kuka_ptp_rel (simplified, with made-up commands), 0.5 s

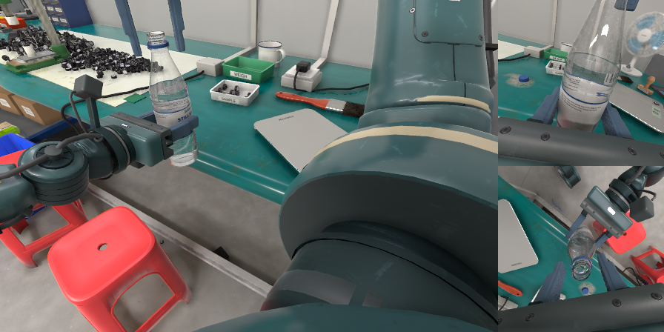R joints -23 140 42 89 -45 97 -122, 424 -285 245, 1 0 -100, 47 88 0, 52. L joints 95 -1 -102 88 -19 -8 -64, 425 -291 117, 17 -98 -14, -99 -17 0, 58. Torso joints 249. Camera 81 -66 340, 46 -59 -66, -79 -62 0

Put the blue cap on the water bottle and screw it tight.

R: PTP_REL {A1 -2.93, A2 3.65, A3 0.87, A4 -13.47, A5 -1.03, A6 4.83, A7 -8.56}
L: PTP_REL {A1 0.20, A2 -0.09, A3 -0.07, A4 -0.08, A5 0.14, A6 0.06, A7 0.09}
L: GRIP(51.4)
